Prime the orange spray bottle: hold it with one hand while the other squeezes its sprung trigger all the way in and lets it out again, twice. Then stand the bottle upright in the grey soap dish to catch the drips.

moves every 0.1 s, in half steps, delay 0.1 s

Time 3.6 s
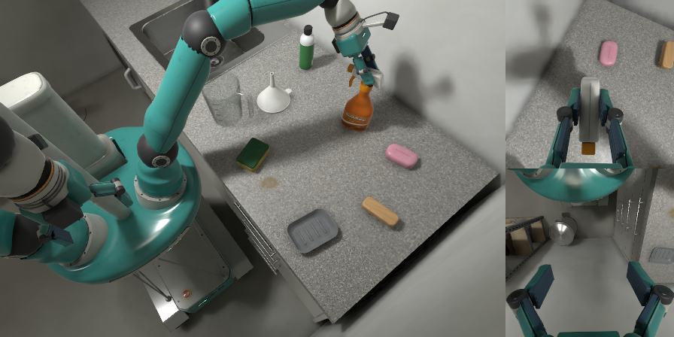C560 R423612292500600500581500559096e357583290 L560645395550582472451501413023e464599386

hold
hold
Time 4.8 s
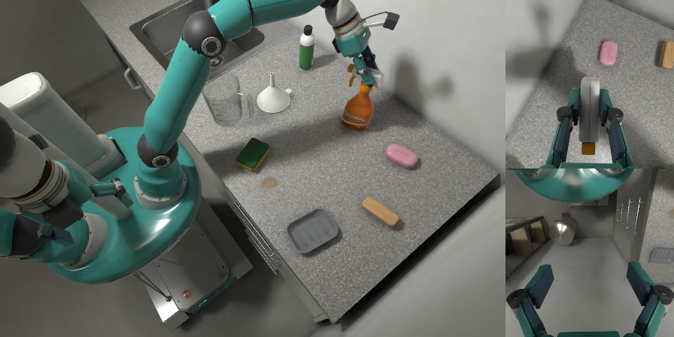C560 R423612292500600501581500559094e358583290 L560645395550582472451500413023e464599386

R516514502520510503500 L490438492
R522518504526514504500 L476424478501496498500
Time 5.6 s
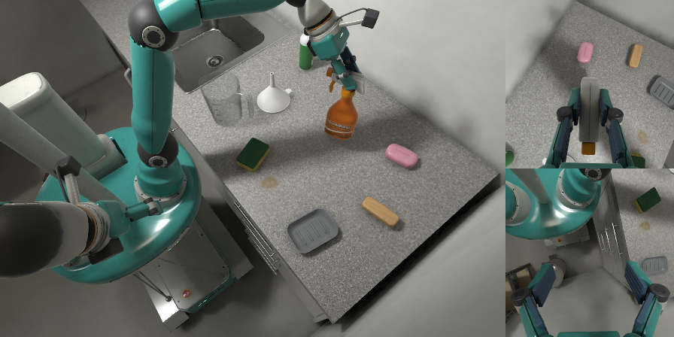C560 R434621293497591542591485538092e367588282 L541630377552582475456501410023e443586379

R526520504532516506500 L424494430497496501500
R526518504532516506500 L424494430497496501500
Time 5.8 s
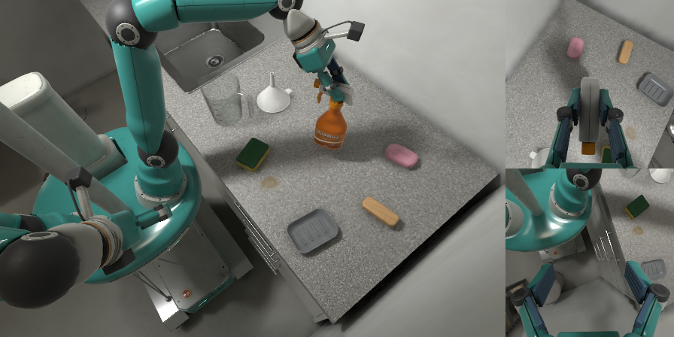C560 R437623294498585553593483531092e369590279 L533630369552582476457501410023e433583378

R528518506533514504500 L426494431
R528520506533514504500 L428494432500498500500
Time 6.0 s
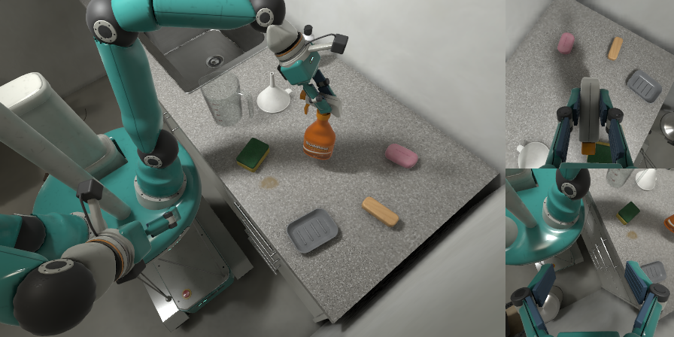C560 R440625294500577563595481523092e371591276 L525630361553582477459501409023e424582380

R526520504533516504500 L431494435497496501500
R526518504533516504500 L436494439497496501500
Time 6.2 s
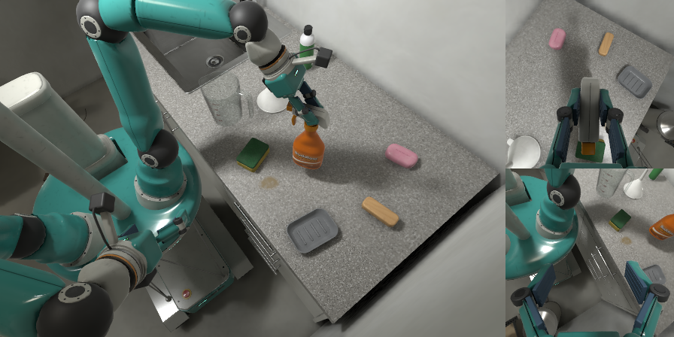C560 R444629295503566575597481513092e373594272 L515630352553582478460501408023e416584387

R528518504532516506500 L437494440
R528520504532516506500 L439496440497498501500
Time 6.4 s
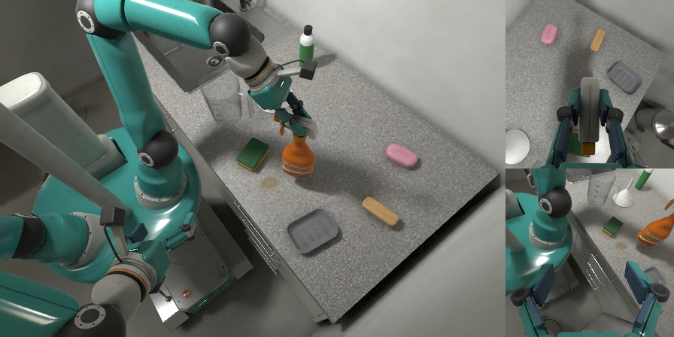C560 R446630295506559580598481507092e374595271 L510630347553582479461501408023e415585390

R526520504533516504500 L437496440497496501500
R527518502533516504500 L436494439497496501500
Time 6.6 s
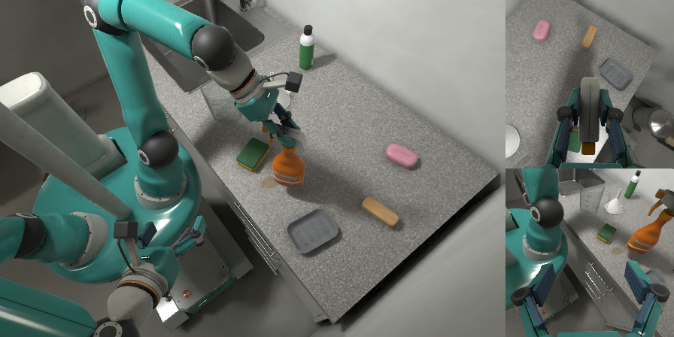C560 R449633296510549587599483499092e375597269 L503630340553582479462501407023e415587396

R529518503533514504500 L433494436497496501500
R529518503533514504500 L428496432499496502500
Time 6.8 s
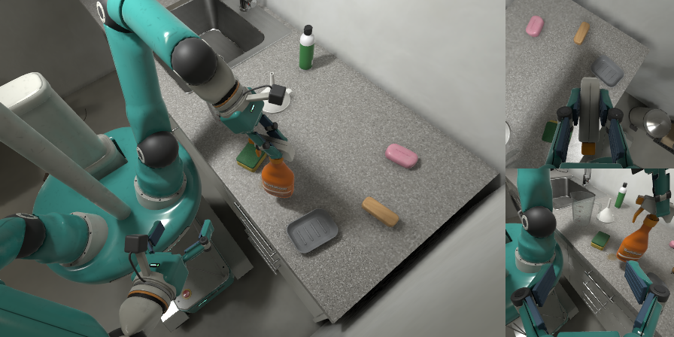C560 R453635296514538592599485491092e377599266 L496630333554582480464500407023e420590401

R527520502532516506500 L426496429499496502500
R525518501532516506500 L426496429499496502500
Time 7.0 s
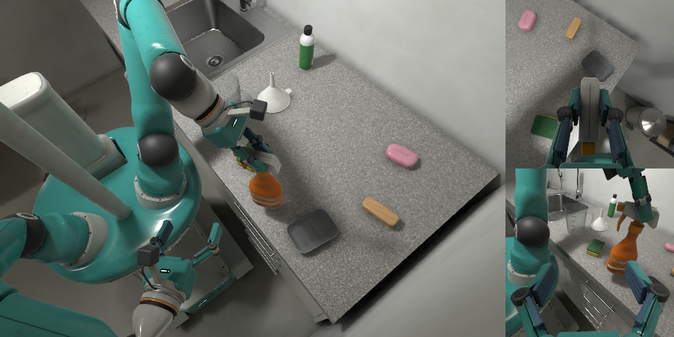C560 R457638296520524595598490482092e380603263 L486630324554582481466500406023e430592402

R525516503530514505500 L431498435499496502500
R523514502526512504500 L440498443500496500500
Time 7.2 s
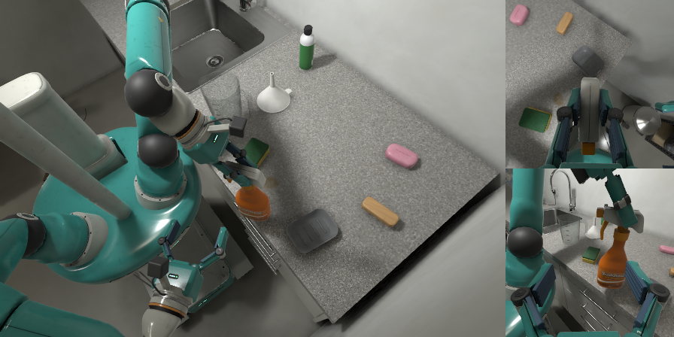C560 R459639296524515596597493477092e381605262 L480630318554582481467500406023e434591400

R518512503523510502500 L450498453
R514508503516508502500 L459496463499498502500
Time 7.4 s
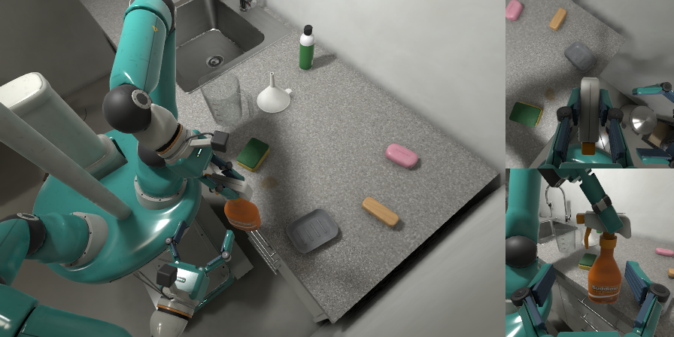C560 R462641296527506596596497473092e383607261 L474630312555581482469500405023e438590395

R508504501510506502500 L474496477
hold
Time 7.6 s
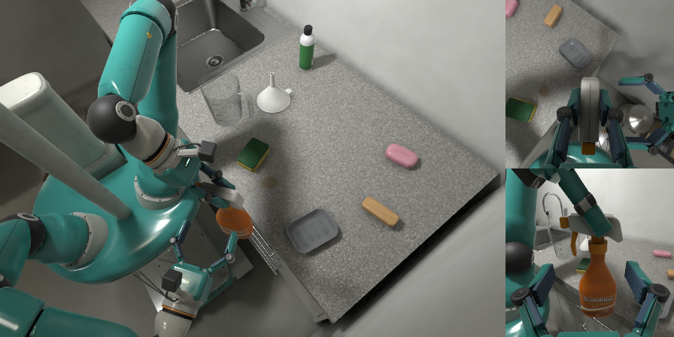C560 R463642296530500595595500470092e384609260 L470630308555582482469499405023e440588390

L496496500
hold
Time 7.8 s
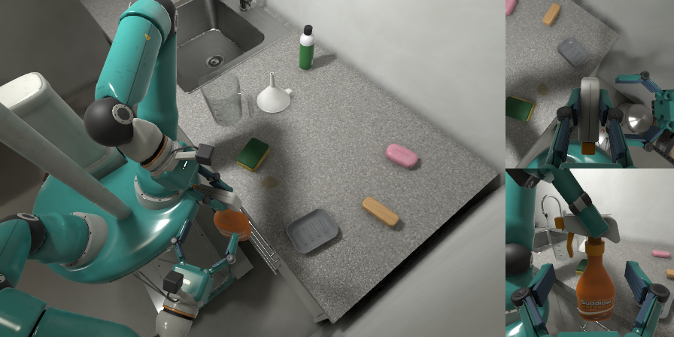C560 R463643296531500595595500469092e384609260 L470630308554582482469499405023e440588390

L497496501
R499498502
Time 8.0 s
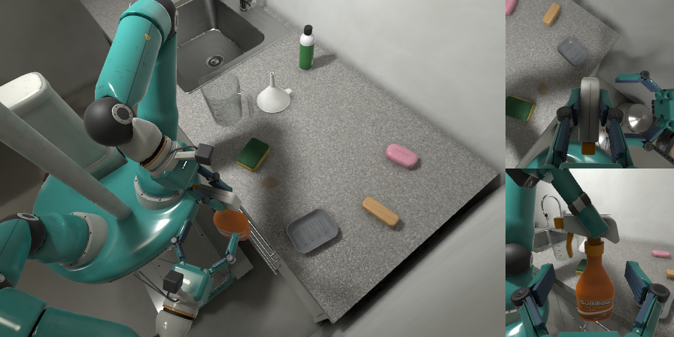C560 R463643296531500595595500469092e384609260 L469630308554582482469499405023e440588390

hold
R499496504
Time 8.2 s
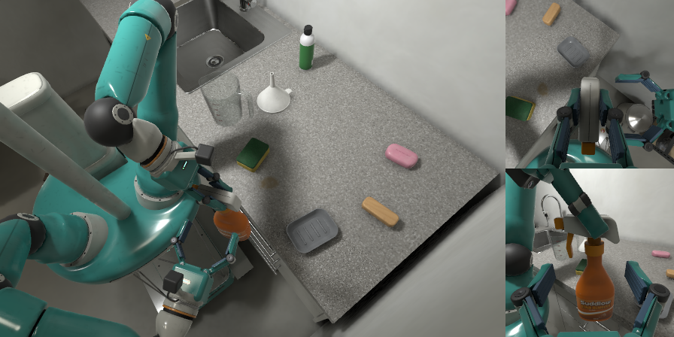C560 R463643296531500595595500469092e384609260 L469630308554582482469500405023e440588390

R499494504
hold
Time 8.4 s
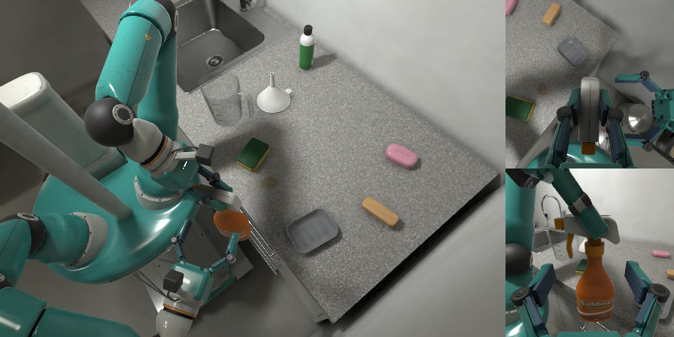C560 R463642297531500595595500469092e384609260 L469630308554582482469500405023e440588390

hold
R499498504
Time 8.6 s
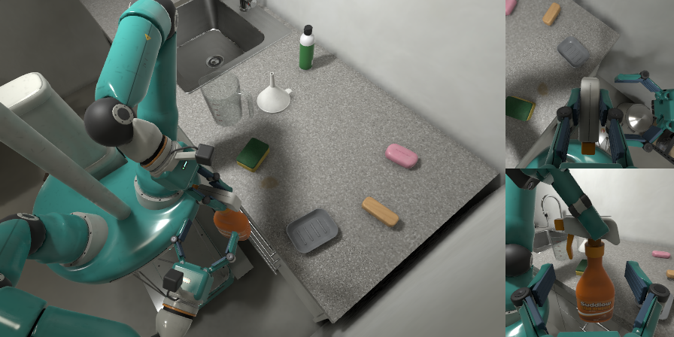C560 R463642297531500595595500469092e384609260 L469630308554582482469500405023e440588390

R505498521
R512496541
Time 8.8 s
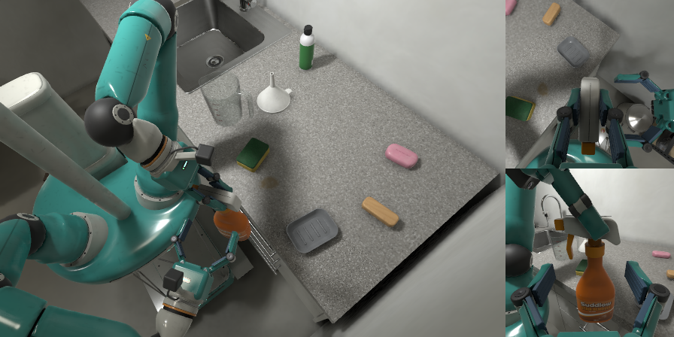C560 R464642298531500595595500469092e384608261 L469630308554582482469500405023e440588390

R514498553
R514498553500500500492
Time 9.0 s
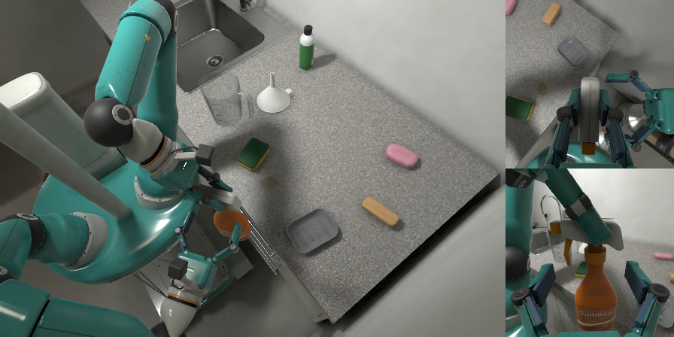C560 R465642303531500595595500469092e385608262 L469630308554582482469500405023e440588390

R513498544
R509498531
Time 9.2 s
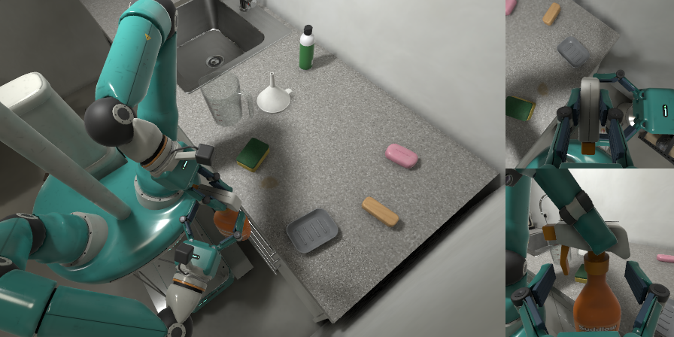C560 R467642309530500595595500470092e387607266 L469630308554582482469500405023e440588390

R504498517
R500496506
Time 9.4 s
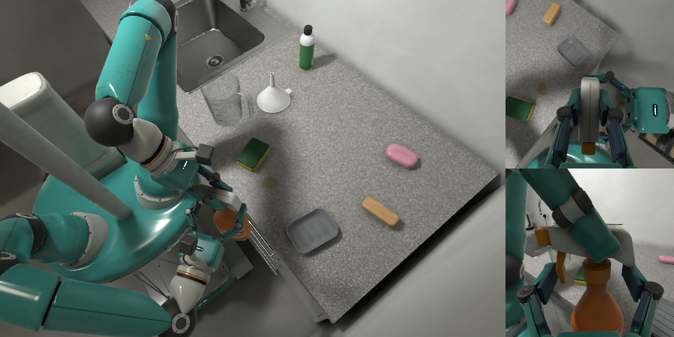C560 R468642311530500595595500470084e388607267 L470630308554582482469500405023e440588390

hold
R500496500500500500460
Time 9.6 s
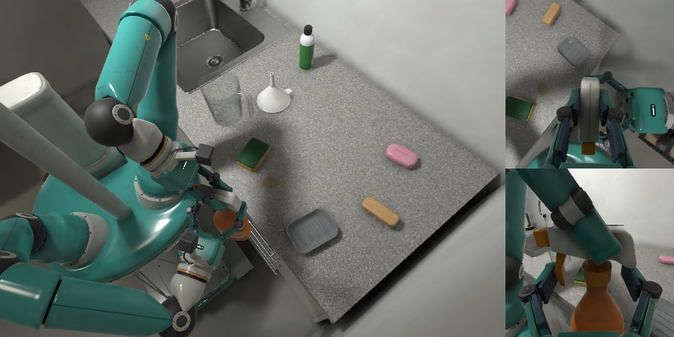C560 R468642311531500595595500469084e388607267 L469630308554582482469500405023e440588390

R500498500500500500460
R497498501500500500460
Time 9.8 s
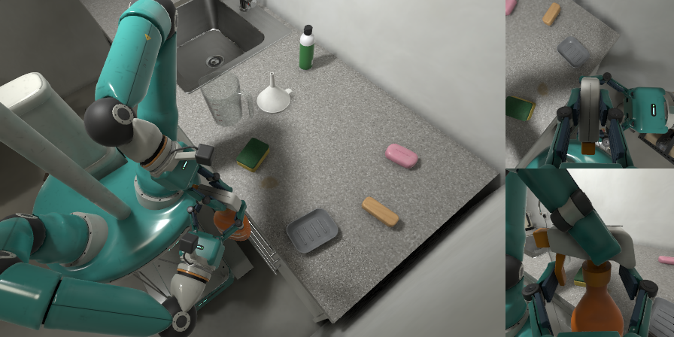C560 R468642311530500595595500470075e388607267 L470630308554582482469500405023e440588390

R500498500500502500466
hold
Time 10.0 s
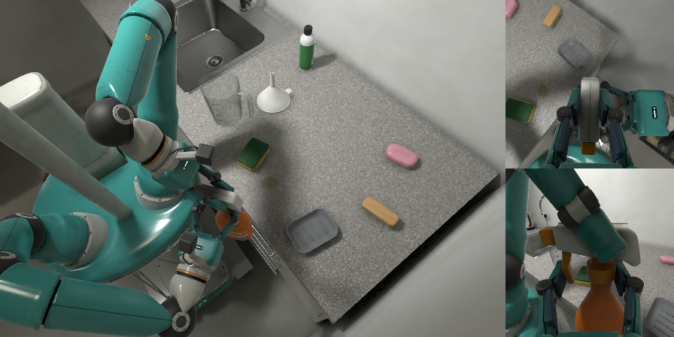C560 R468642311530500595595500470052e388607267 L470630308554582482469500405023e440588390

hold
hold
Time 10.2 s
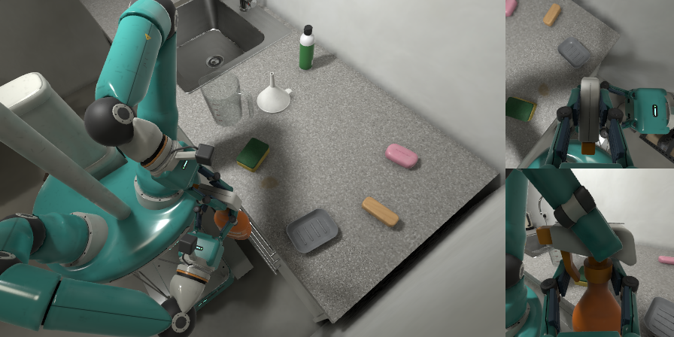C560 R468642311530500595595500470052e388607267 L470630308555582482469500405023e440588390

hold
R501496503500500500532
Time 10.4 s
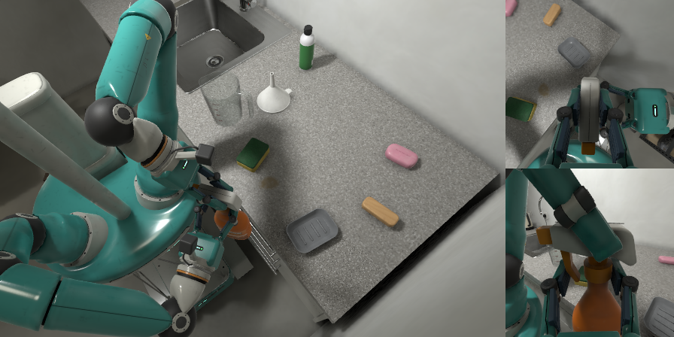C560 R468642311530500595595500470052e388607267 L470630308555582482469500405023e440588390

hold
hold
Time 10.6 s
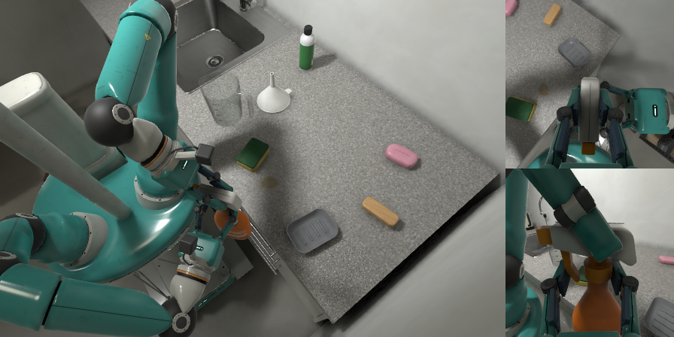C560 R468642311530500595595500470052e388607267 L470630308555582482469500405023e440588390

hold
hold
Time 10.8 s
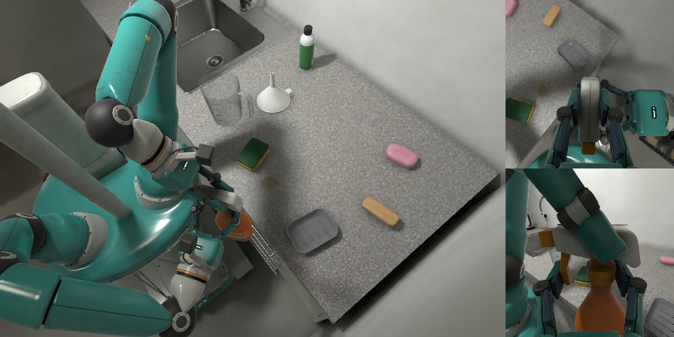C560 R468642311530500595595500470069e388607267 L470630308555581482469499405023e440588390

hold
hold
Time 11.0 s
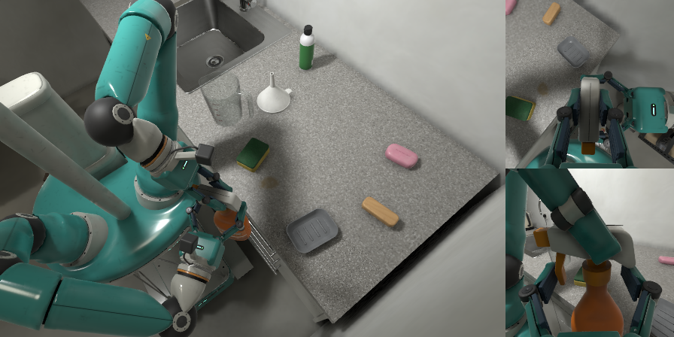C560 R468642311530500595595500470084e388607267 L469630308554582482469500405023e440588390

R499496502500500500460
R499496502500500500460
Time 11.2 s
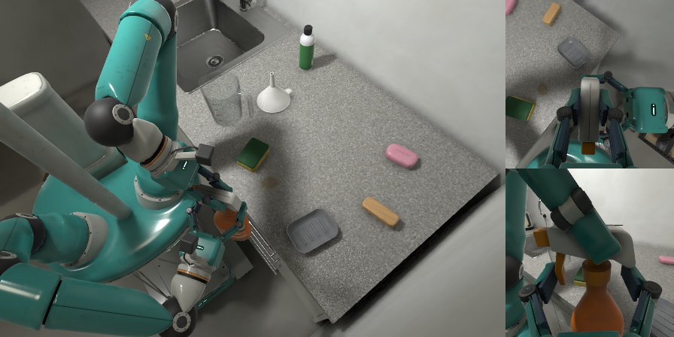C560 R468642311530500595595500470084e388607267 L469630308554582482469500405023e440588390

R497498501500500500460
R497498501500500500460
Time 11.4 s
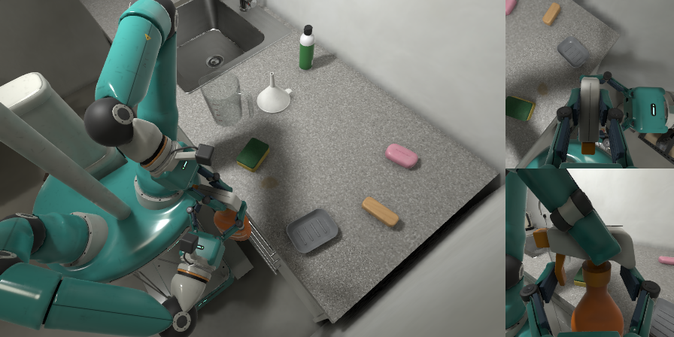C560 R468642311530500595595500470078e388607267 L469630308554582482469500405023e440588390

R500498500500502500463
hold
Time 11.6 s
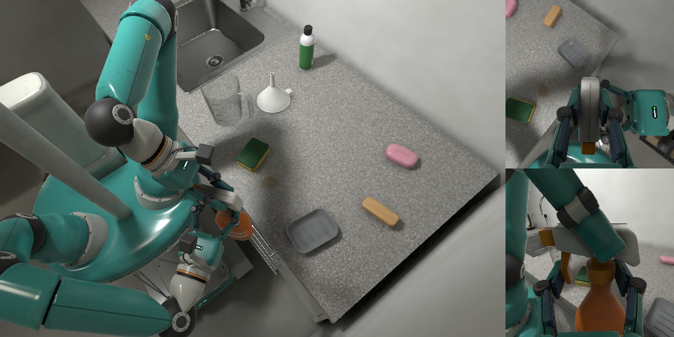C560 R467642311530500595595500470058e388607267 L470630308555581482469500405023e440588390

hold
hold
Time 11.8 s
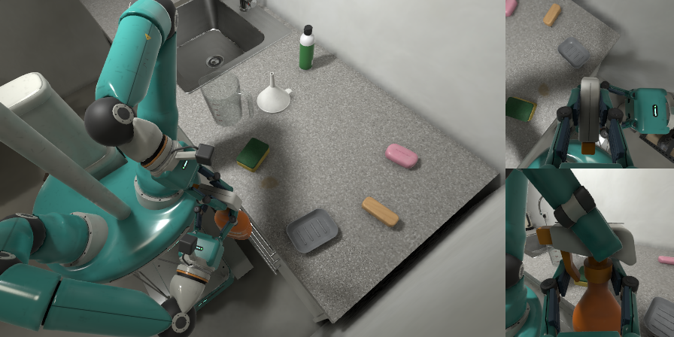C560 R468642311531500595595500469052e388607267 L470630308555582482469500405023e440588390

hold
hold
R500496504500500500532
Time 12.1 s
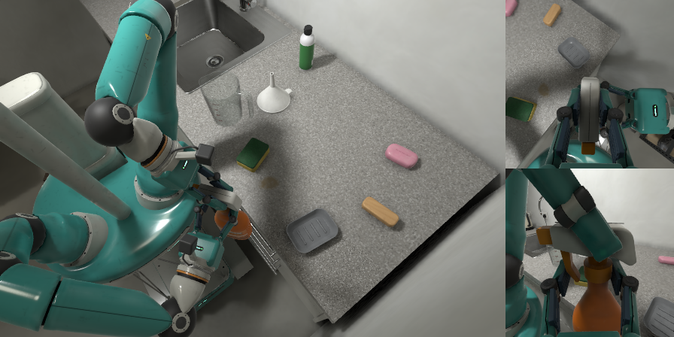C560 R468642311531500595595500469052e388607267 L470630308555582482469500405023e440588390

hold
hold
hold
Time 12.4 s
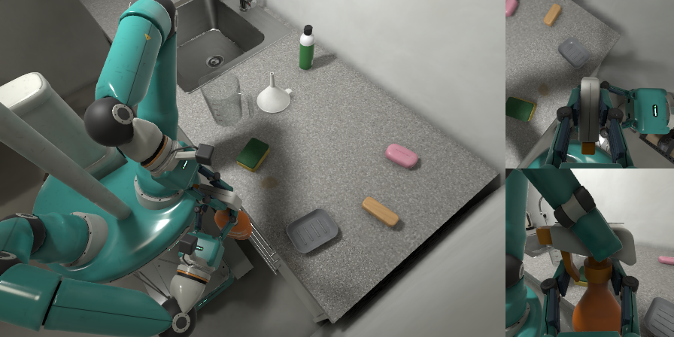C560 R468642311530500595595500470052e388607267 L470630308555582482469500405023e440588390

hold
hold
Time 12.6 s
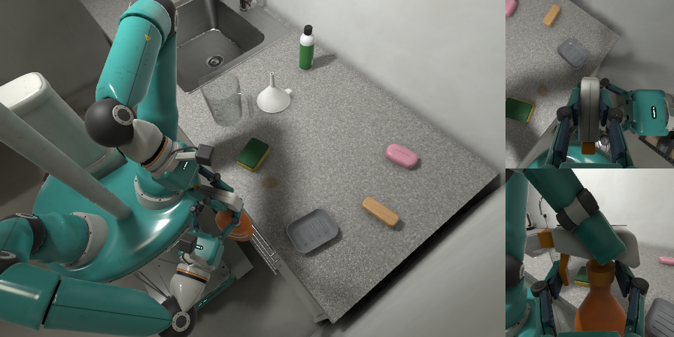C560 R468642311530500595595500470077e388607267 L470630308554582482469500405023e440588390

hold
L499494502501500498500
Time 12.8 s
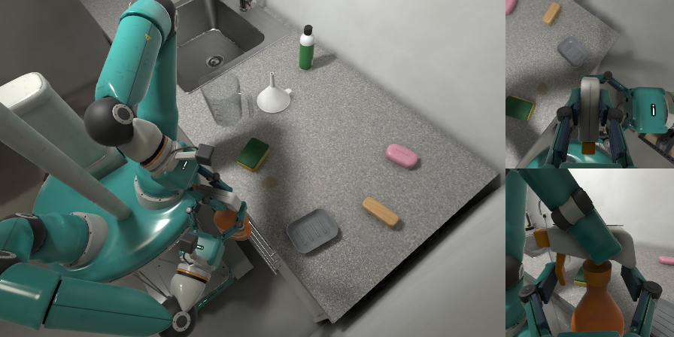C560 R468642311530500595595500470084e388607267 L469630308554582482469500405023e440588390

hold
hold
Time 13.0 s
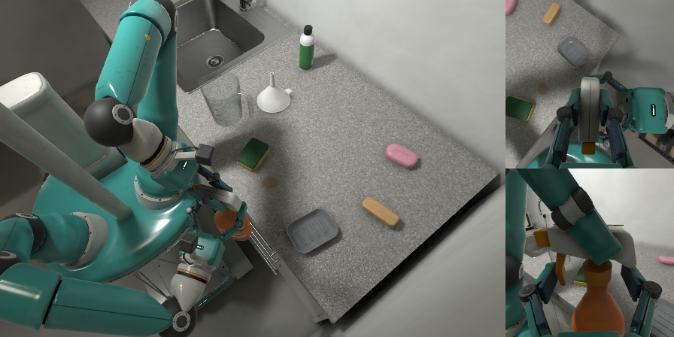C560 R468642311531500595595500469084e388607267 L470630308555582482469500405023e440588390

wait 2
R498496499
hold
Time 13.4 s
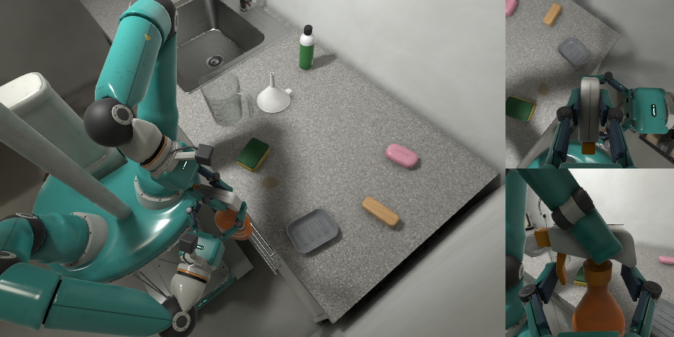C560 R468642311531500595595500469084e388607267 L470630308555582482469500405023e440588390

hold
hold
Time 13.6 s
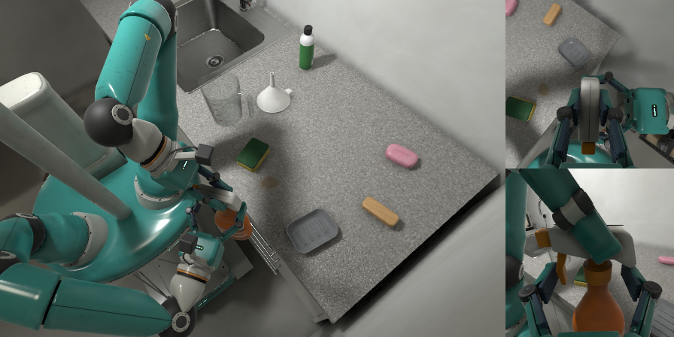C560 R468642311531500595595500469084e388607267 L470630308555582482469500405023e440588390

R489498468500500500506
R478498434 L500494500500498500500
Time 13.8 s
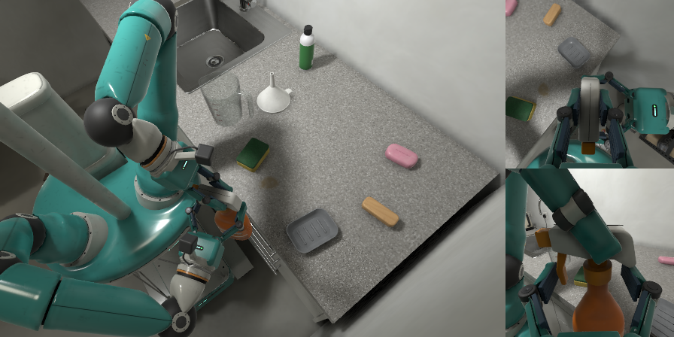C560 R467642309531500595595500469084e387607266 L470630308555582482469500405023e440588390

R472498416 L515494499500492500500
R471498414 L536496501500484500500
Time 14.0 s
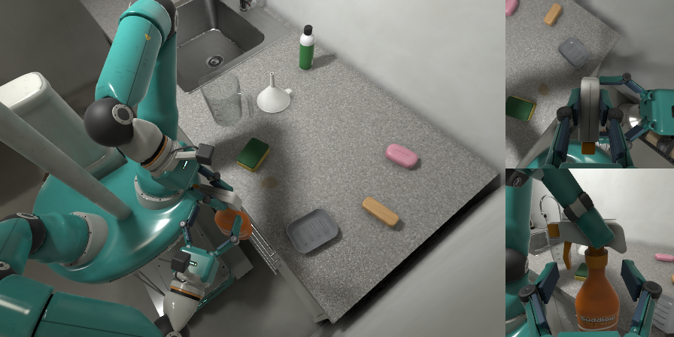C560 R464642299531500595595500469089e385608261 L471630308555582484472500404023e440588389

R475498426 L556494504500474500500
R482498442 L569492505500468500500
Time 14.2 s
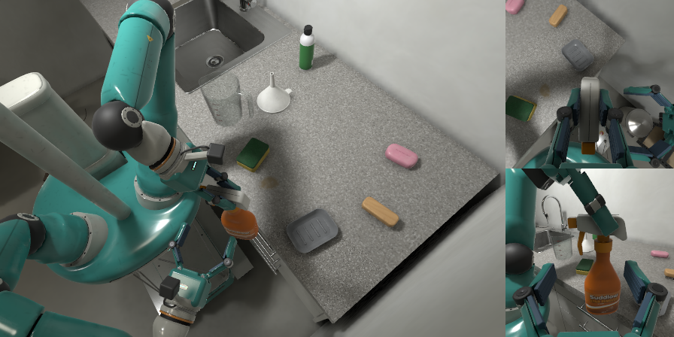C560 R462642292531500595595500469090e383609259 L475630308555582487478500402023e439587388

R489498468 L576492503501464498500
L580494505501462498500
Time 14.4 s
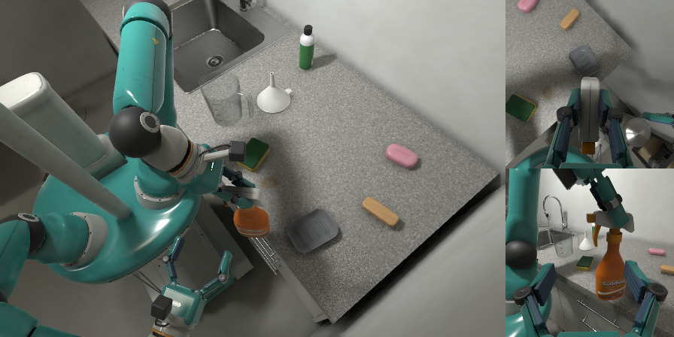C560 R460642286531500595595500469090e382611255 L486630308557582497494500400023e440585381

L580494505500462500500
L580492505499462497500
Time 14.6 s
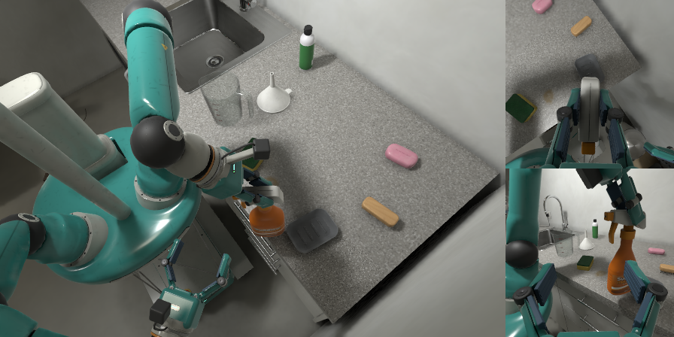C560 R460642286531500595595500469090e382611255 L495630309556583505509500400023e441584374

L580492505499462497500
L578494504501462498500
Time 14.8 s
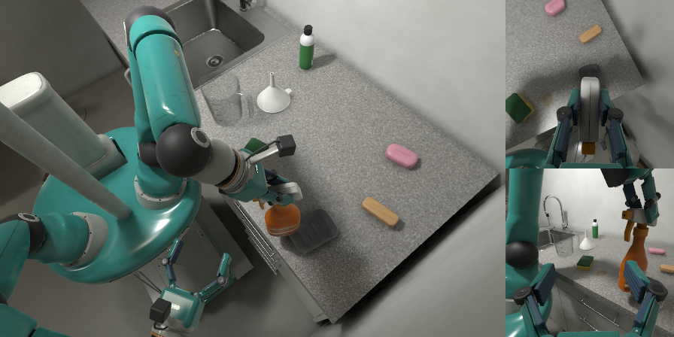C560 R460642286531500595595500469090e382611255 L504629309555583513524500403023e444585368

L569500505501466498500
L557508502501472498500
